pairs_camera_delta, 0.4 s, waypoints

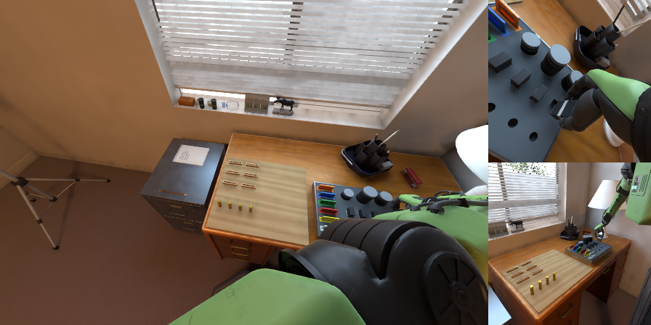R 640 216 716, 10 77 63, 10 -64 76, 34, tips 15 22 124, 23 72 126, 7 71 125, -10 43 56. Base. Head -28 52. Camera 812, 0 -62 -79

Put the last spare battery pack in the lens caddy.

position x=+2 y=+3 z=-2 rotation rx=+0.3 ry=-0.4 rz=+0.2 grip=-16 thumb thumb_x=+1 thumb_y=+15 thumb_z=-3 index index_x=-1 index_y=-8 index_z=-2 middle middle_x=+0 middle_y=-6 middle_z=-2 ring ring_x=+0 ring_y=+0 ring_z=+0 | base forward=+0 left=+0 turn_left=+1.3 | head pan=+0.1 tilt=+0.0
